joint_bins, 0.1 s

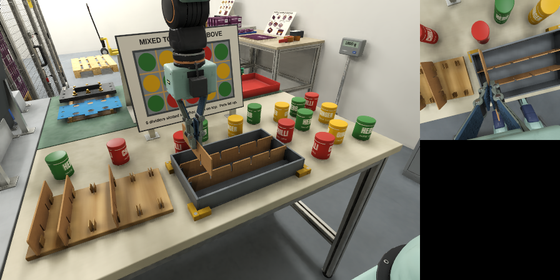R joints -13 27 -1 106 1 46 9, 495 102 138, 1 0 -100, 5 -100 0, 2. Torso joints 375. Base. Camera 36 242 436, 79 -31 -53, -38 -92 -4

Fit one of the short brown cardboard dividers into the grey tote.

129 128 128 129 128 128 127 0 128 128 128 128
